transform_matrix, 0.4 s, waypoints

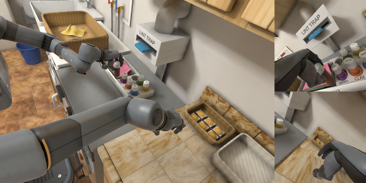R 570 -459 173, 14 1 -99, 99 0 14, 44, tips 17 16 124, 26 77 125, 6 77 124, -15 77 121. L 607 -2 131, 35 11 -93, -88 -29 -37, 27, tips 16 -24 123, 25 -67 125, 6 -69 124, -14 -63 121. Base. Camera 254 -660 668, 45 57 -69, 85 -52 13
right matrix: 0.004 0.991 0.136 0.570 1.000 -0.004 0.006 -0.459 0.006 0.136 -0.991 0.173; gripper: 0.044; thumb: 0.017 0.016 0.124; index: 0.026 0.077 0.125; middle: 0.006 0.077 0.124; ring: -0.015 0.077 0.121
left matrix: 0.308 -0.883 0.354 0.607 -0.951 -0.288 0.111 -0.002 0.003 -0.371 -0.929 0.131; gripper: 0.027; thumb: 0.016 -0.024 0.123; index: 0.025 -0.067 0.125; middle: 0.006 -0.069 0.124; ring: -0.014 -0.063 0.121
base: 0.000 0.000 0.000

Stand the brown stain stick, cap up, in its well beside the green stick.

right matrix: 0.004 0.991 0.136 0.570 1.000 -0.004 0.006 -0.460 0.007 0.136 -0.991 0.172; index: 0.027 0.077 0.125; ring: -0.015 0.076 0.121
left matrix: 0.416 -0.847 0.330 0.671 -0.909 -0.385 0.159 -0.002 -0.007 -0.366 -0.930 0.126; gripper: 0.013; thumb: 0.017 -0.036 0.121; index: 0.025 -0.060 0.123; middle: 0.006 -0.067 0.124
